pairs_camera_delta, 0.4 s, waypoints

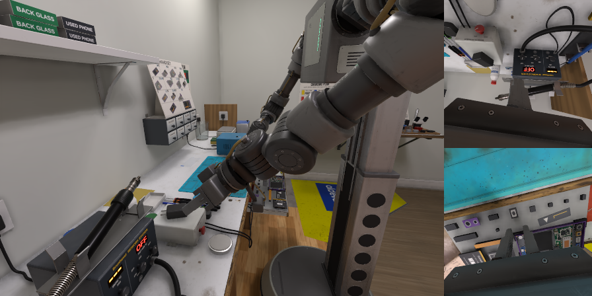R 216 171 1019, 2 95 31, 24 -30 92, 22. L -75 137 462, -71 60 37, -34 17 -92, 0. Base. Camera 528, -3 -95 -30

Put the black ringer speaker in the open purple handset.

R: position x=-28 y=+4 z=+8 rotation rx=+0.0 ry=+0.1 rz=-0.1 | L: position x=+0 y=+0 z=+0 grip=+1 | base forward=+0 left=+0 turn_left=+0.0
